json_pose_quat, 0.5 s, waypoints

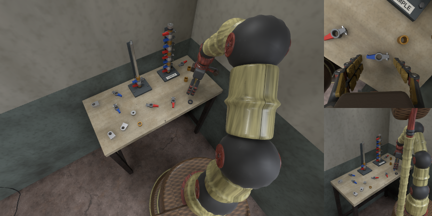R 580 -157 766, 6 9 -99, 82 -57 0, 85. Base. Camera 43 172 1502, 51 -13 -85, -25 -97 0
{"arm": {"position": [0.580, -0.157, 0.766], "rotation": [0.026, -0.884, -0.465, -0.046], "gripper": 0.085}, "base": [0.000, 0.000, 0.000]}

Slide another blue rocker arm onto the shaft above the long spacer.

{"arm": {"position": [0.580, -0.157, 0.742], "rotation": [0.024, -0.884, -0.465, -0.048], "gripper": 0.059}}
